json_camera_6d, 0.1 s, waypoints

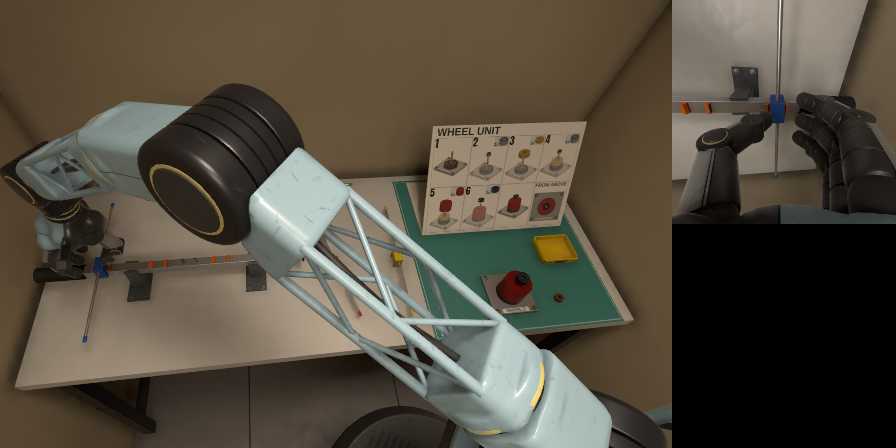R -529 73 884, -20 55 81, -97 0 -25, 29, tips 0 -27 176, 30 24 178, 0 25 178, -30 24 178. Base. Camera 929, 8 -58 -81
{"arm": {"position": [-0.529, 0.073, 0.884], "rotation": [0.137, 0.835, -0.533, -0.969, 0.002, -0.247], "gripper": 0.029, "thumb": [0.000, -0.027, 0.176], "index": [0.030, 0.024, 0.178], "middle": [0.000, 0.025, 0.178], "ring": [-0.030, 0.024, 0.178]}, "base": [0.000, 0.000, 0.000]}

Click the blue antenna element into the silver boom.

{"arm": {"position": [-0.543, 0.071, 0.880], "rotation": [0.140, 0.821, -0.554, -0.972, 0.005, -0.237], "gripper": 0.028, "thumb": [0.000, -0.027, 0.176], "index": [0.030, 0.024, 0.178], "middle": [0.000, 0.025, 0.178], "ring": [-0.030, 0.023, 0.178]}, "base": [0.000, 0.000, 0.000]}
